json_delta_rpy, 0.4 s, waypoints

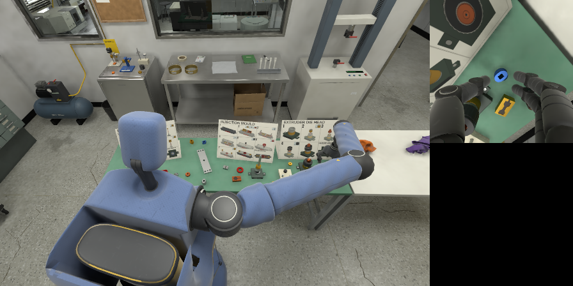R 785 -804 838, 0 0 -100, -64 -77 0, 46, tips 0 -35 176, 15 34 178, -15 33 178. Base. Camera -201 -302 2012, 64 19 -74, 25 -97 -3

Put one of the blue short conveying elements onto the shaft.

{"arm": {"position": {"x": 2.0, "y": 2.3, "z": -38.3}, "thumb": {"thumb_x": 0.0, "thumb_y": 0.4, "thumb_z": 0.4}, "index": {"index_x": 0.0, "index_y": 0.1, "index_z": -0.1}, "middle": {"middle_x": 0.0, "middle_y": -0.7, "middle_z": -0.1}}, "base": {"forward": 0.1, "left": 0.1, "turn_left": 0.0}}
